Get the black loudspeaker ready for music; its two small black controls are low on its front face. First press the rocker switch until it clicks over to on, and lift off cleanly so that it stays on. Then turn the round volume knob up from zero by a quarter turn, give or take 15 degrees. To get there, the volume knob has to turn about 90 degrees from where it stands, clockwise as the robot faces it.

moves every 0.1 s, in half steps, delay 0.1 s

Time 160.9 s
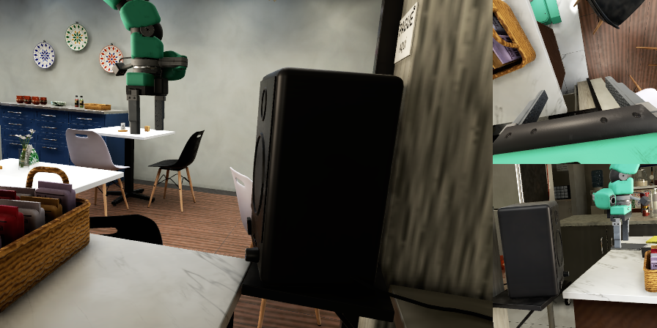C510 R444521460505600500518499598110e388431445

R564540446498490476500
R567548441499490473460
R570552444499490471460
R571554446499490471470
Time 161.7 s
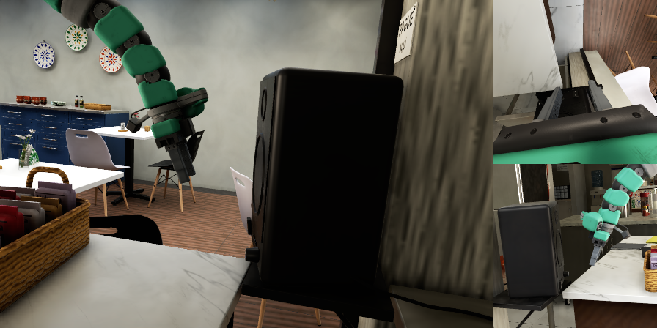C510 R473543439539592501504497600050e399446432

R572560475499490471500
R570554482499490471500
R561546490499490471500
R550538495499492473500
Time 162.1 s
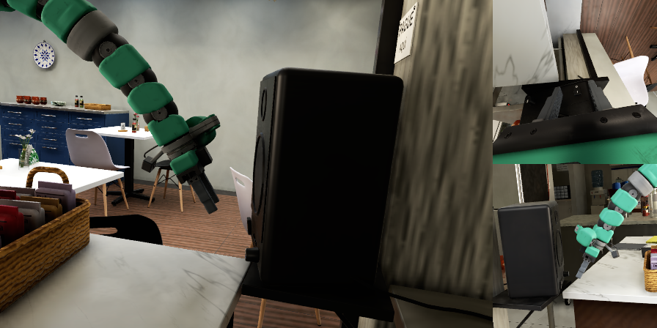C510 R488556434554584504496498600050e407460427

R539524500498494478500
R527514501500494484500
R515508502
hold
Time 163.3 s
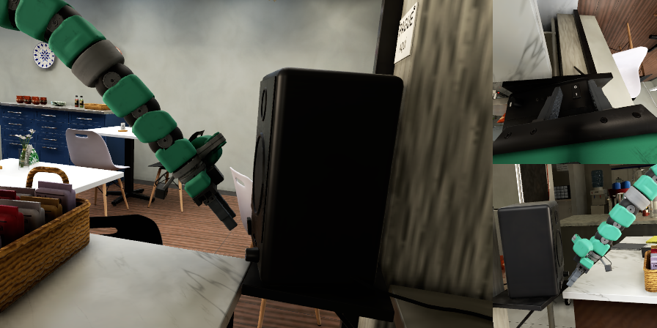C510 R498562433565576506491500600050e412471425

R509498502499500498500
R508498500
R510498499500500500480
R510498499
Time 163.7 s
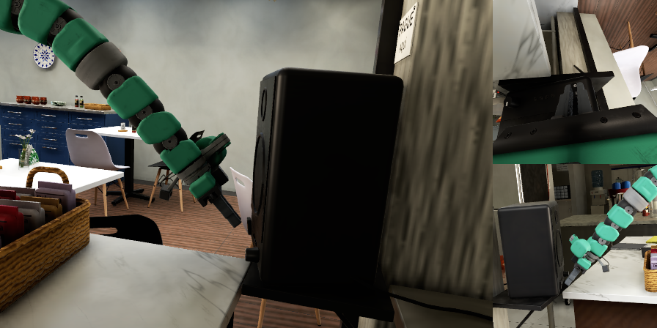C510 R500563433565575506491500600010e413472425

R511498501
R511498501499500498500
R509496502
R507496502
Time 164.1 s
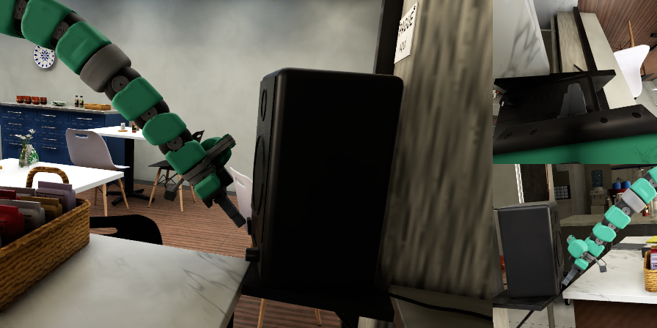C510 R503563433565575505491500600000e415473425

R504496501
R504498501
R504498501
R500498500
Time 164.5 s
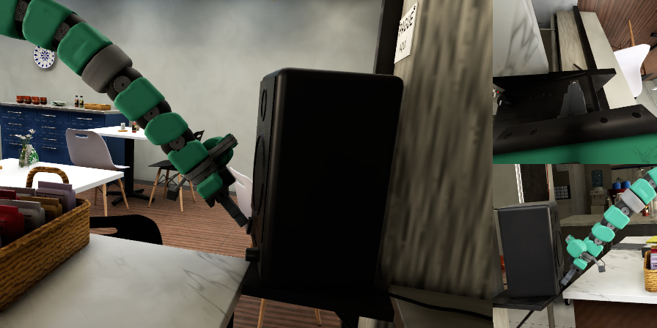C510 R504563434565575505491500600000e415474425

hold
hold
hold
hold
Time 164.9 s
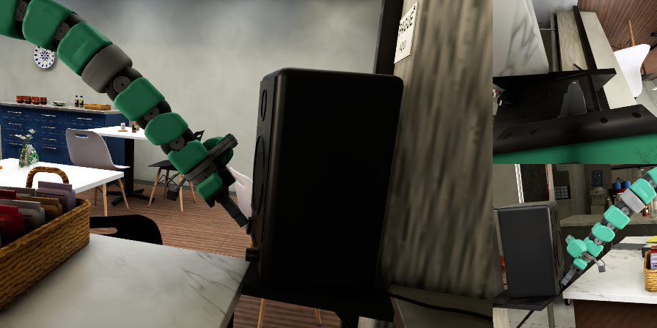C510 R504563434566575505491500600000e415474425

hold
R487498499
R477496498500500500540
R477492490493500498500
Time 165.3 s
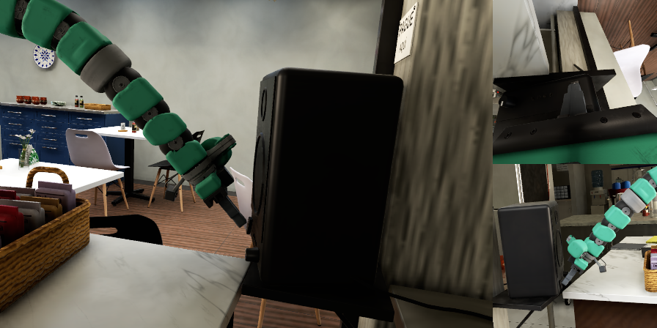C510 R502563433565575506491500600000e415474425

R483492482486498495500
R484498477484498496500
R487496474484498496500
R490496470482498494500
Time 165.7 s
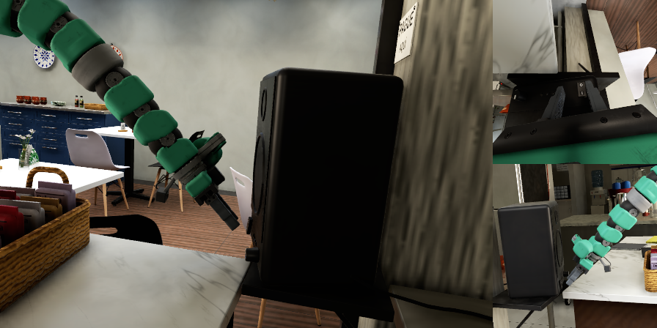C510 R499562430568573499491510599040e411473428

R491496465482498494500e474524503
R490498463480498493500e473528501
R494496462480498493500e471532491
R494496462478496494500e469536483
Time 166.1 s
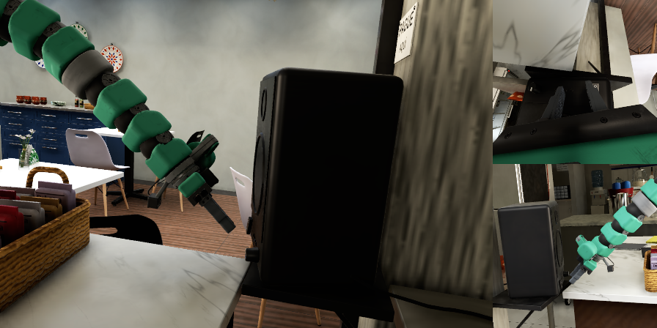C510 R497561422571569489491525596040e405477430

R492500455475496492500e475534484
R496496453475496490500e483526490
R500496452475498490500e495522495
R503496450473498491500e499518498
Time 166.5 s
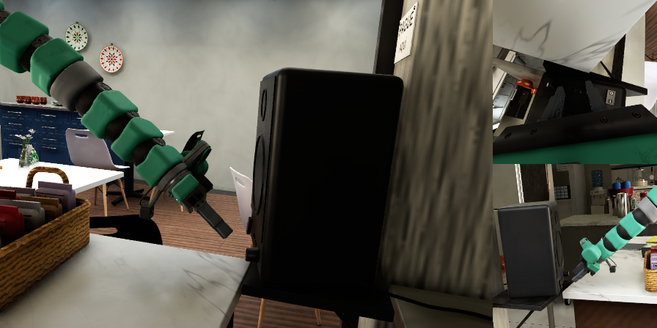C510 R497561412576562478490543590040e400483427

R507496455471496491500e503520497
R508494459471496491500e505522495
R510496466471498491500e507528494
R513498478473498491500e510528497
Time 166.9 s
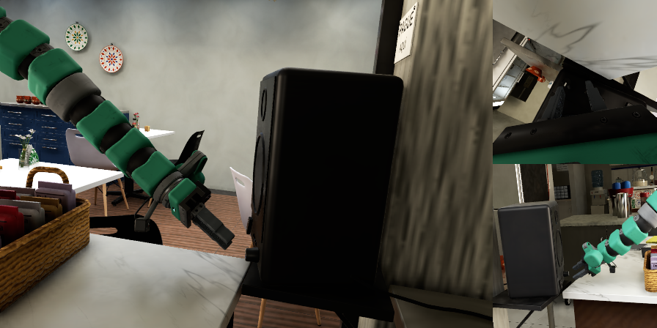C510 R498561402580551469492561579040e400487426

R511498487479498491500e510524499
hold
R499496496
hold
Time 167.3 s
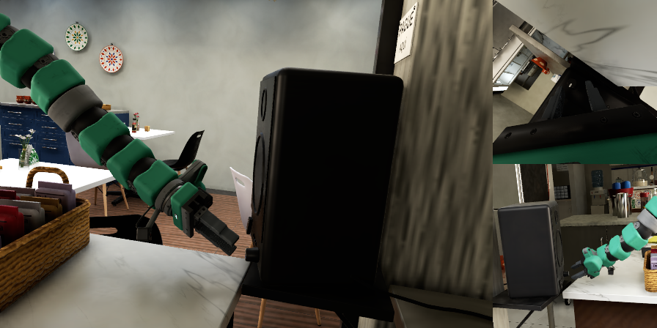C510 R500561400583543464494570571040e401492426

hold
hold
hold
R498496501
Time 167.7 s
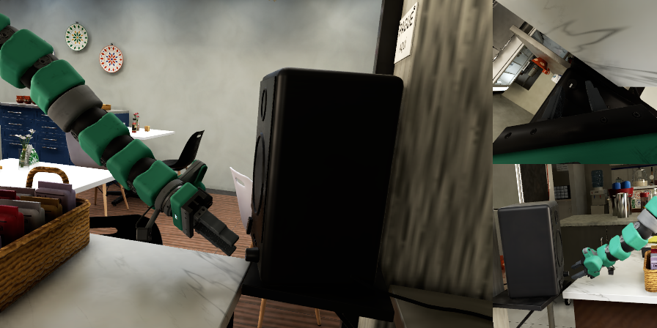C510 R500561400583543464494570571040e401492425

hold
hold
hold
R513500493498500501500
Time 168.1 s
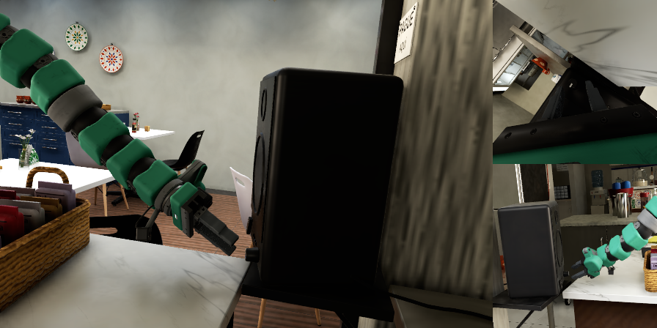C510 R500561400583543464494570571040e401492426

R525506483498502501500e534508481
R530512482e536510478
R527510487
R520504491
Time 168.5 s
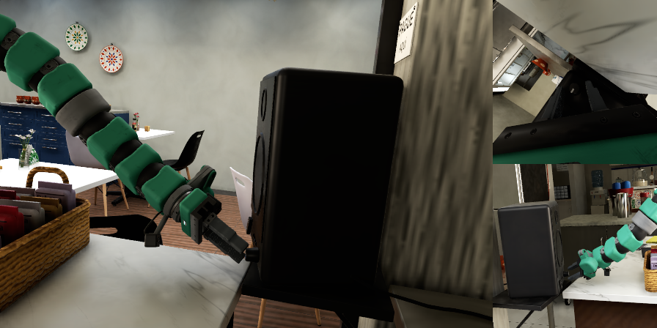C510 R505563396582544462494571570040e407493422

R511502495
R504500499
hold
hold
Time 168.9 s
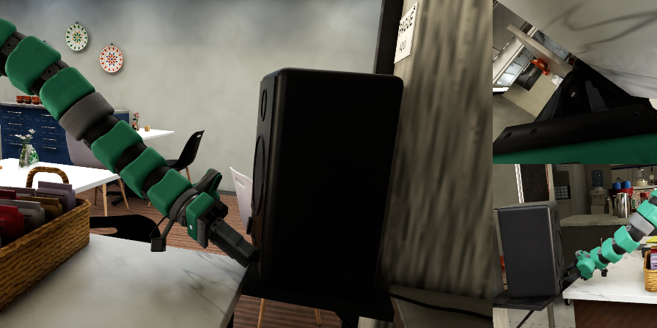C510 R508564395582543463494571570040e409495419

R498496501500500500460
hold
hold
hold
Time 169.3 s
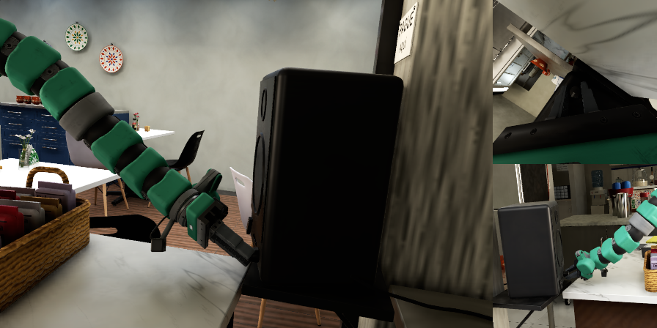C510 R508564395582544463494571570023e409495419

hold
R498496501508500500500
R498496501519500501500
R499496502528500503500
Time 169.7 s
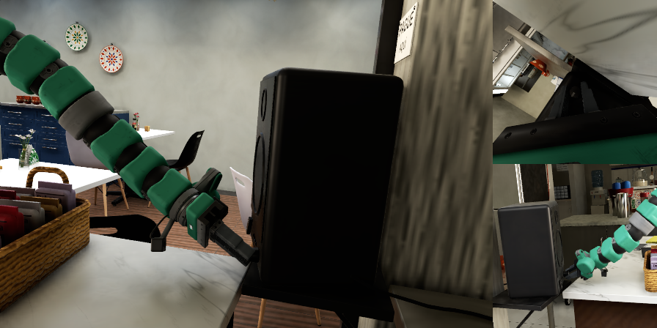C510 R508564395582545465494568573023e409494419

R497496503533500501500
R497496503538500502500
R497496503538500502500
R497496505538500502500
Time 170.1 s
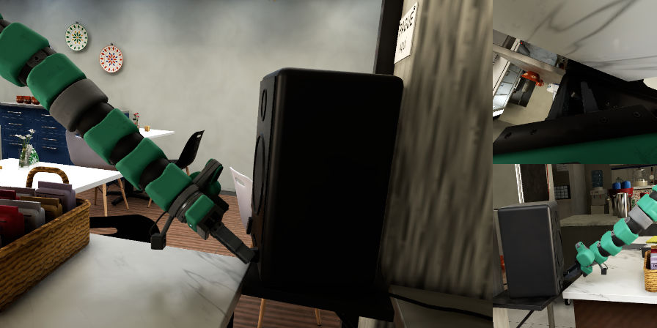C510 R508564396581555478492546588023e408490412

R497496505540500502500
R497496505540502502500
R497494505538502504500
R497494505538500504500
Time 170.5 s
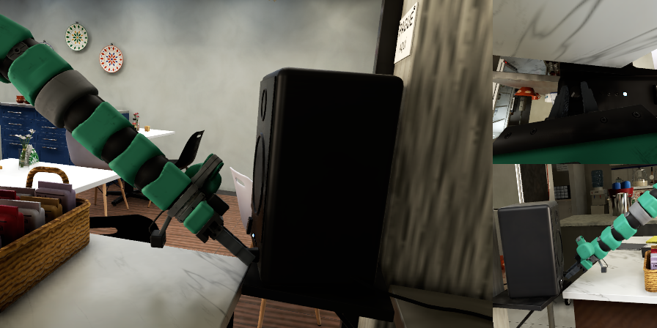C510 R508565396579561495492519598023e407489403

R497494505540500502500
R497494505540502502500
R497492505540502502500
R497492505538502502500e500512452
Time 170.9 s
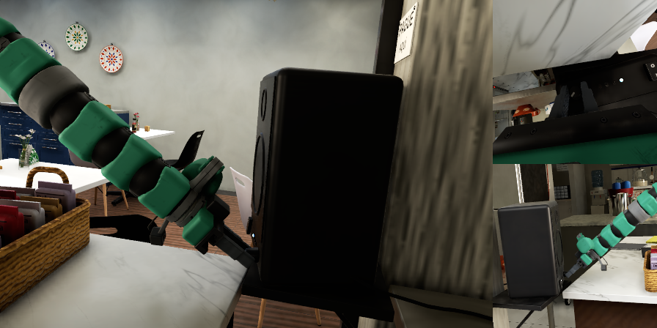C510 R508565397578562513491489599023e408488393

R497492505538500502500
R497492505540500502500
R497490505540500502500
R499490504538500502500
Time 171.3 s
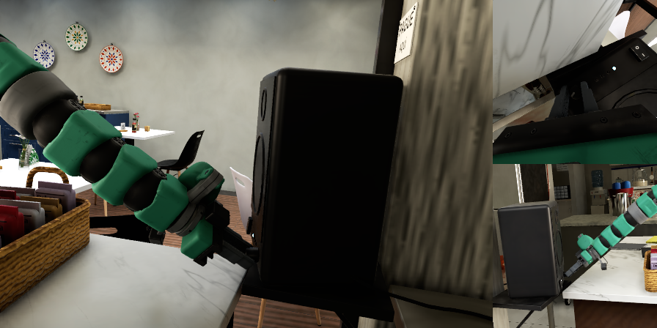C510 R508565397576557531492461592023e409491382

R499490504538502502500
R499490504538502502500
R499488504533502501500
R499490502523502500500
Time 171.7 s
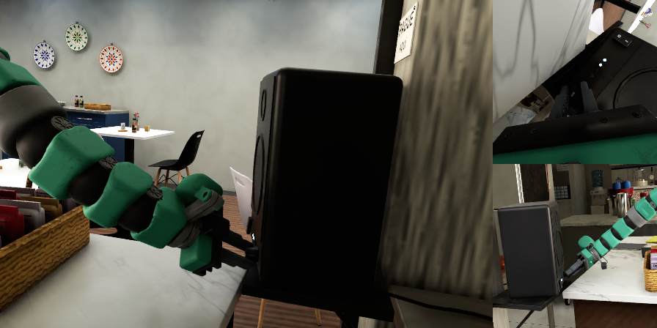C510 R507565398575548546493437577023e411495373

R501490502515502500500
hold
hold
R501486502501500498521
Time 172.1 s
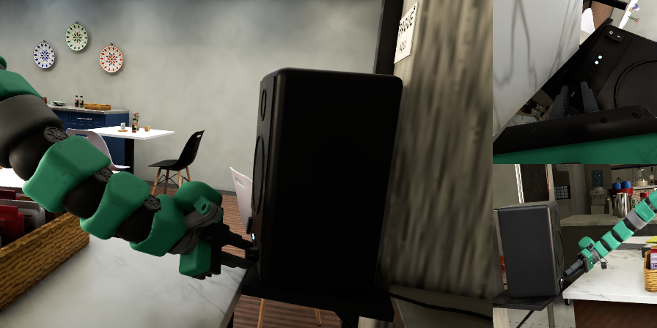C510 R507565398574544550494430571023e411498370

R501482502
R493478496499502496500
R480476487495502497500e477482500
R469474477491500498500e473466501
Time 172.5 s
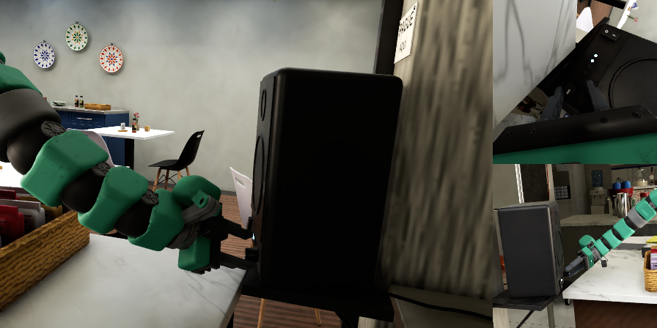C510 R506562398575544549494430571044e410497370

R462464473485498498500e474446511
R460456473479500499500e474432526
R463450468475500498540
R464454474475500498540
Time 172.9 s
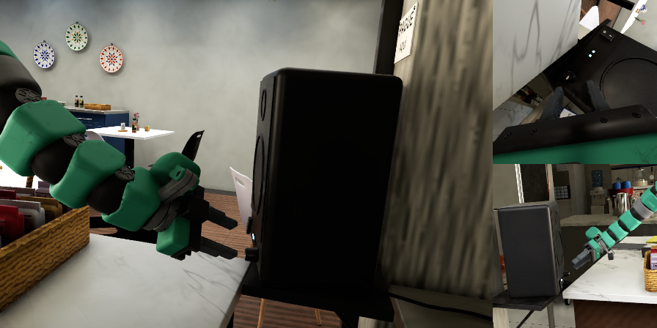C510 R499555392576548544493439579044e404486373

R471456477475500500540
R479464483480500501533
R486472487484498500500
R494484493
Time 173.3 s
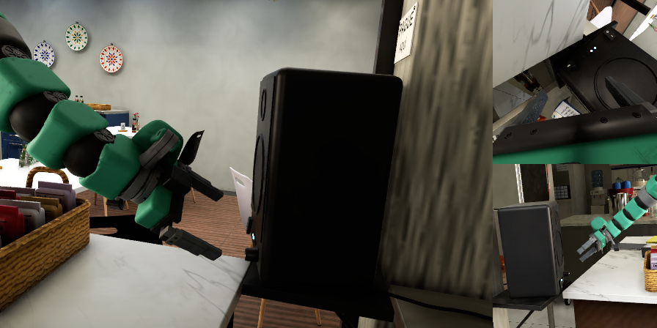C510 R493546387577553536492452587110e399474380

R496494499
hold
hold
hold
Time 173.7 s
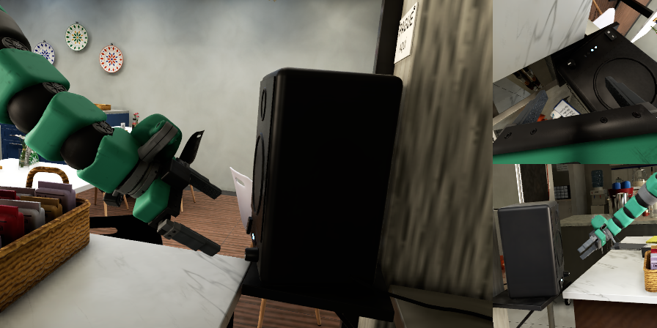C510 R493545387576554535492454589110e399472381

hold
hold
hold
hold
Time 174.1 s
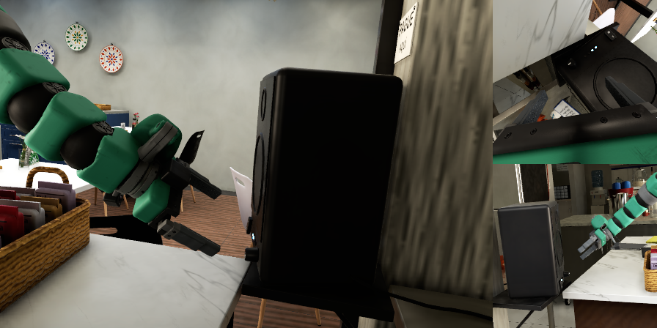C510 R493545387576554535492454589110e399472381

hold
hold
hold
hold
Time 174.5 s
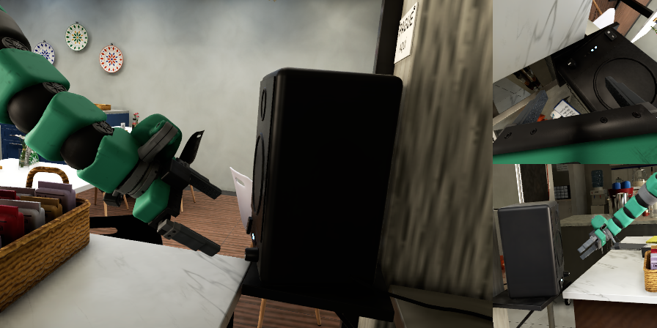C510 R493545387576554535492454589110e399472381

hold
hold
hold
hold
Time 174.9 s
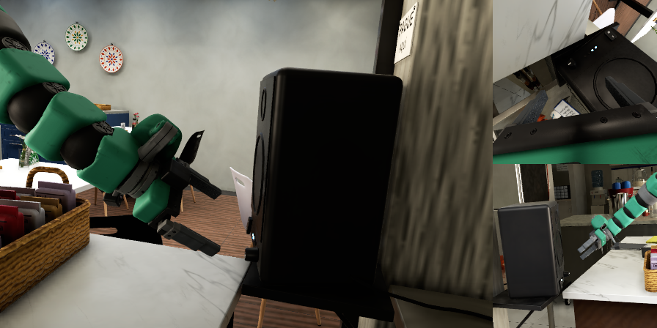C510 R493545387576554535492454589110e399472381

hold
hold
hold
hold
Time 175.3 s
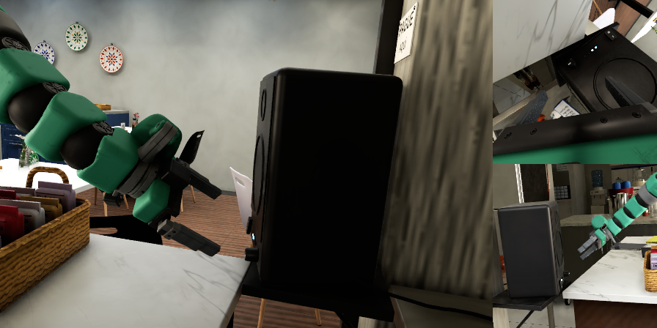C510 R493545387576554535492454589110e399472381

done
